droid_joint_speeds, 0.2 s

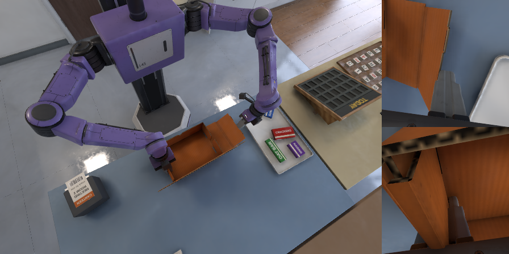R joints 104 44 61 104 -86 -71 87, 563 -187 19, 37 -3 -93, 4 100 -1, 13. L joints 105 45 64 83 -37 -80 48, 570 213 61, -1 -32 -95, 4 95 -32, 0. Torso joints 671. Base. Camera 703 -188 835, -30 23 -93, 53 85 4

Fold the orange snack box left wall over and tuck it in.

[0.01, -0.01, 0.00, 0.02, 0.00, -0.02, 0.02, 0.93, -0.49, 0.26, 0.49, -0.10, 0.51, 0.20, -0.61, 1.00, -0.002, 0.000, 0.000, 0.00]
